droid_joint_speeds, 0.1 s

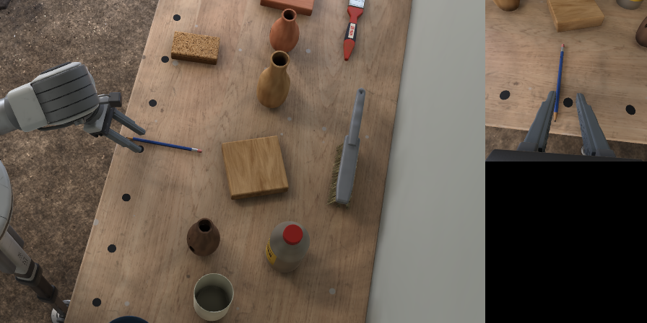R joints -16 57 38 134 52 -66 156, 377 255 39, 66 2 -75, 4 -100 0, 32. Torso joints 405. Camera 623 -443 1698, 0 39 -92, 98 20 8

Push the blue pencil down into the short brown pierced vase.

[-0.17, 0.23, -0.04, -0.13, -0.02, -0.13, 0.08, 0.60, 0.000]
